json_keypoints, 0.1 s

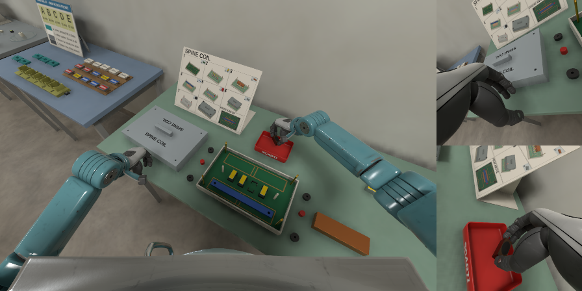R 577 -253 78, 0 0 -100, 97 25 0, 35, tips 15 22 124, 24 72 125, 7 72 125. L 396 253 127, 0 0 -100, -100 1 0, 34, tips 15 -22 124, 24 -71 125, 7 -71 125. Base. Head 0 53. Camera 102 0 667, 60 0 -80, 0 -100 0
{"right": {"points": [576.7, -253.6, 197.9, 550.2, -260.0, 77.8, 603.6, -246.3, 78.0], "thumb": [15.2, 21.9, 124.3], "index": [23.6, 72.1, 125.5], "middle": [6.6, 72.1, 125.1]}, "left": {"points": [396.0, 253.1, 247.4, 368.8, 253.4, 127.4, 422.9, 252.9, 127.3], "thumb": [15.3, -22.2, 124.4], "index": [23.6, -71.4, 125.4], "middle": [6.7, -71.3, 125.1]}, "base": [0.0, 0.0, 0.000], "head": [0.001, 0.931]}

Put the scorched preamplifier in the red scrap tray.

{"right": {"points": [578.6, -254.3, 197.2, 559.6, -259.5, 77.1, 598.8, -249.1, 77.3], "thumb": [16.2, 34.3, 122.0], "index": [22.8, 65.1, 124.2], "middle": [6.2, 66.7, 123.3]}, "left": {"points": [395.7, 253.0, 247.5, 368.5, 253.2, 127.6, 422.5, 252.8, 127.5], "thumb": [15.1, -22.3, 124.4], "index": [23.5, -71.2, 125.3], "middle": [6.7, -71.4, 125.1]}, "base": [0.1, 0.2, 0.000]}
